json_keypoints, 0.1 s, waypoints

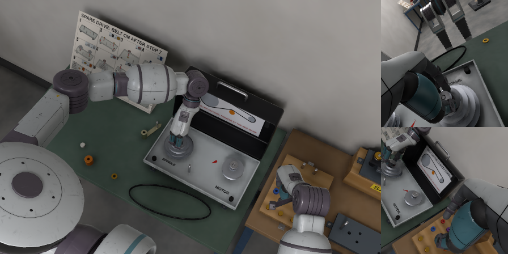R 523 -459 1125, 0 0 -100, 87 49 0, 20, tips 21 30 153, 22 86 154, 9 55 93. L 633 -27 909, 0 -1 -100, 98 20 -1, 18, tips 32 -40 152, 33 -79 153, 8 -78 153. Base. Camera -144 -411 2537, 45 20 -87, 48 -88 5
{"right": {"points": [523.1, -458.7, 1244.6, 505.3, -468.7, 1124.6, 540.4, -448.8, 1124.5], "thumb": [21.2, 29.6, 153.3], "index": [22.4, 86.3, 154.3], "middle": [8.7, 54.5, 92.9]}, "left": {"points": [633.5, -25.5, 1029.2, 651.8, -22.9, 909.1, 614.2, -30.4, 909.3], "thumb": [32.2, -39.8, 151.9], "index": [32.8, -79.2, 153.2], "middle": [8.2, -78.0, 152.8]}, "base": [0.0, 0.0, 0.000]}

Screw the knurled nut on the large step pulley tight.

{"right": {"points": [521.8, -457.4, 1245.3, 504.0, -467.5, 1125.3, 539.6, -447.3, 1125.3], "thumb": [21.4, 29.3, 153.3], "index": [22.6, 86.7, 154.4], "middle": [8.7, 54.5, 92.6]}, "left": {"points": [632.0, -26.4, 1031.0, 643.0, -24.2, 911.0, 620.0, -28.3, 911.1], "thumb": [23.2, -78.8, 133.9], "index": [30.6, -61.1, 146.5], "middle": [8.2, -61.0, 145.8]}, "base": [0.0, 0.1, 0.000]}
